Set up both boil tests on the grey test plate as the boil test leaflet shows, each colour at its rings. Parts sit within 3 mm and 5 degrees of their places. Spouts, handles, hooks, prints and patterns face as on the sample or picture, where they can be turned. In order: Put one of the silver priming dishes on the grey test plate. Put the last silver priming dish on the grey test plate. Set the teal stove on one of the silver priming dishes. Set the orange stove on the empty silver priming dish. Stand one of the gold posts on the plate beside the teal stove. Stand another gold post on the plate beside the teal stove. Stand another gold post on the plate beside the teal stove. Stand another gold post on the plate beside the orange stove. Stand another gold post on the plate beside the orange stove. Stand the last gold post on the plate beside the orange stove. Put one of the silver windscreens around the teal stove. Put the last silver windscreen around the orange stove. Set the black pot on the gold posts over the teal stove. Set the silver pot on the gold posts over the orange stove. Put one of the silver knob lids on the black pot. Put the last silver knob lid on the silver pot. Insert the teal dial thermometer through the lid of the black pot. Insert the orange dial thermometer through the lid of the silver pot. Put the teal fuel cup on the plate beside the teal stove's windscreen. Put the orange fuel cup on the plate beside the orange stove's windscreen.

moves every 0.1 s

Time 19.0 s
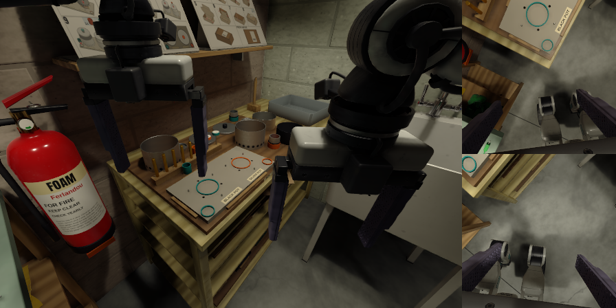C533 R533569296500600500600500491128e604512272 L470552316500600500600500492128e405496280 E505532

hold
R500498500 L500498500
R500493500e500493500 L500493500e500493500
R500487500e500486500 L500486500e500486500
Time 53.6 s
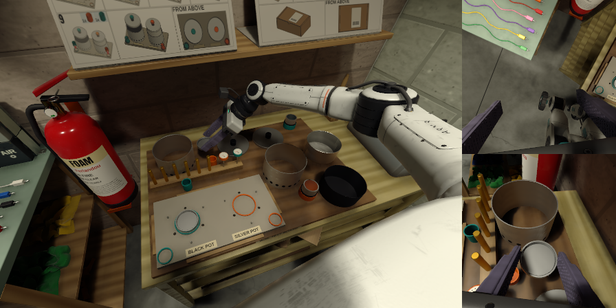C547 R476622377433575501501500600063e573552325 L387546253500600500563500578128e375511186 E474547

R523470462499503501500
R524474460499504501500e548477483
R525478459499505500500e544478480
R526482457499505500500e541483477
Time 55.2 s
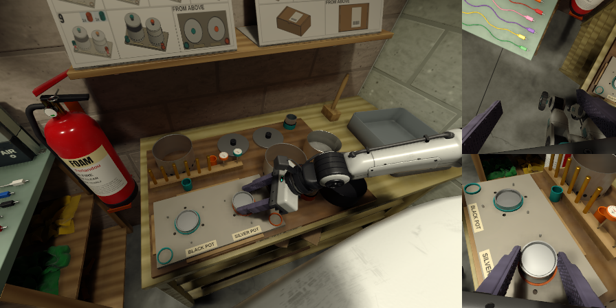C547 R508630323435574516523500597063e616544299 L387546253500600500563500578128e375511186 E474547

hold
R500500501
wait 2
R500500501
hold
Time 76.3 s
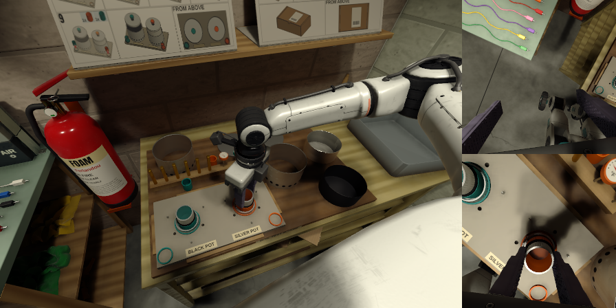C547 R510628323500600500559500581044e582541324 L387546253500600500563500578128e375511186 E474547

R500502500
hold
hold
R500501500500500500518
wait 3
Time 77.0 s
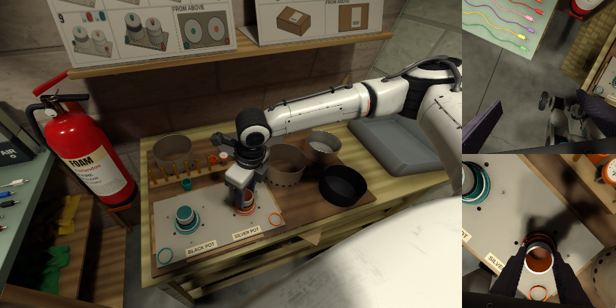C547 R510628323500600500559500581053e582541324 L387546253500600500563500578128e375511186 E474547

hold
R500500500
R500492500
R500480500
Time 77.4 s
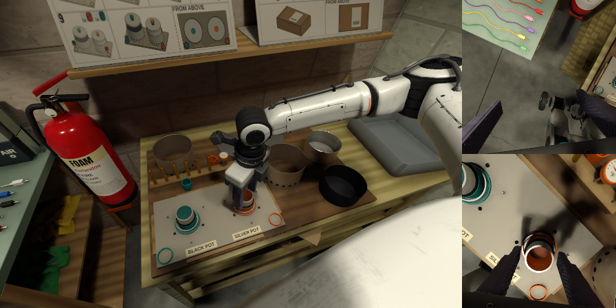C547 R510626323500600500559500581062e582541324 L387546253500600500563500578128e375511186 E474547

R493474501500501500500
R482477504500502500500
R470482508500504501488
R459485511501507502500e464492510
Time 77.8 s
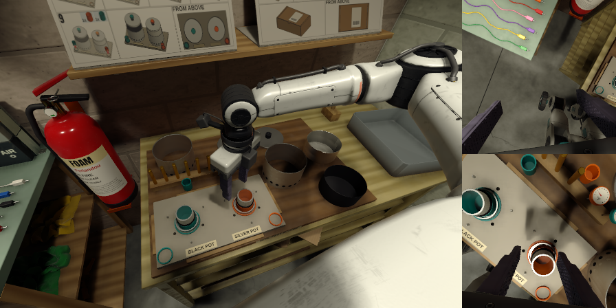C547 R500617325499600500563500578062e577538326 L387546253500600500563500578128e375511186 E474547

R453487512502511502476e458493509
R451489512503514502500e457496507
R452491512504515503465e459497503
R453493512504516504500e461498501
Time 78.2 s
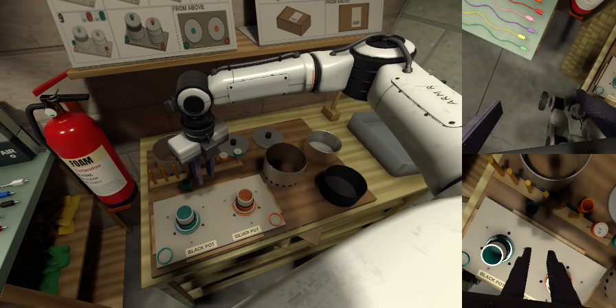C547 R478611331496600506578499563027e557534329 L387546253500600500563500578128e375510186 E474547

R454493513504517503494e459497498
R453493513504517503500
R453496513504516503500
R452495514504515503500
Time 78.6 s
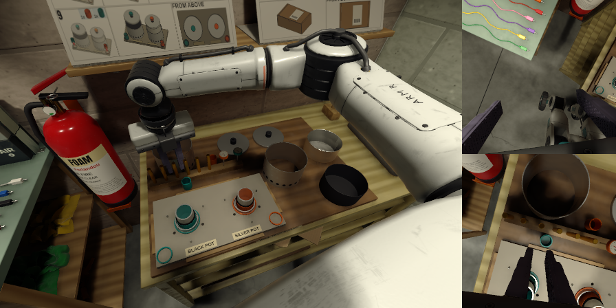C547 R457608337495599512591500540021e538533327 L387545253500600500563500578128e375510186 E474547

R453498513504512502500
R455501512504509502500
R462504510503506501500
R472508507
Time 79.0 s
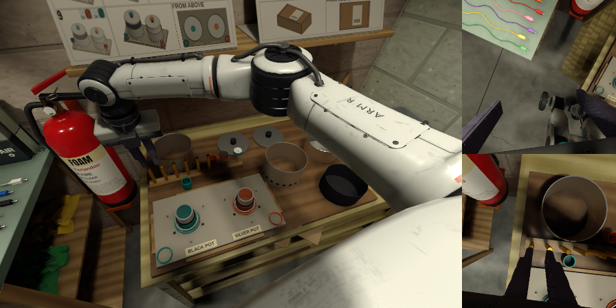C547 R439609341496599516596499528021e518535319 L387545253500600500563500578128e375510186 E474547

R484508505501501501500
R494504503
hold
hold
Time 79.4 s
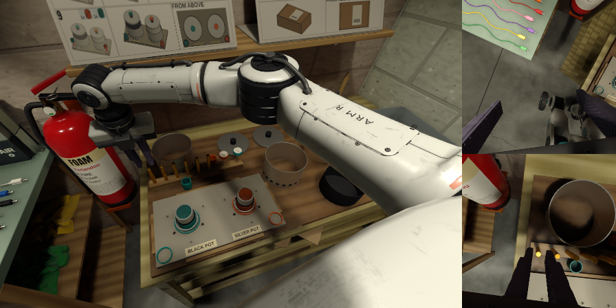C547 R436610342495598517596500528021e513537316 L387545253500600500563500578128e375510186 E474547

hold
R500507500
R500515499
R500521499
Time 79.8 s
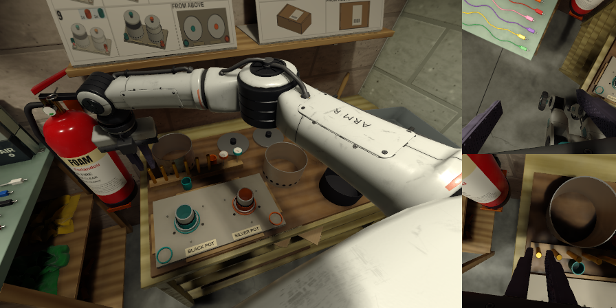C547 R436615342495598517596500528021e513539316 L387545253500600500563500578128e375510186 E474547

R500523500
R500519500
R500511500
hold
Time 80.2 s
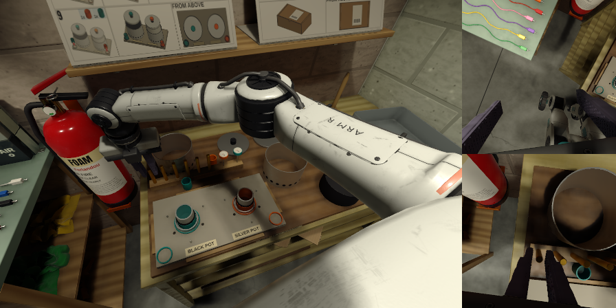C547 R436622342495598517596500528021e512543315 L387545253500600500563500578128e375510186 E474547

R500501500
R500500500500500500479
hold
hold
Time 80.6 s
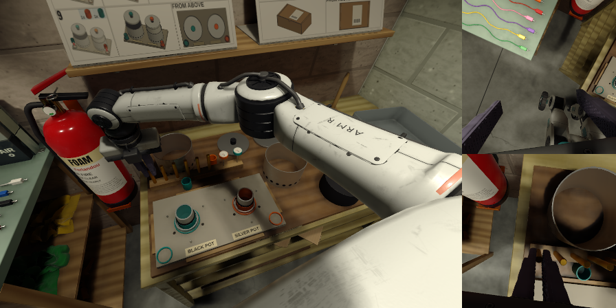C547 R436622342495598517596500528010e512544315 L387545253500600500563500578128e375510186 E474547

hold
R500498500
R500489500
R501480499
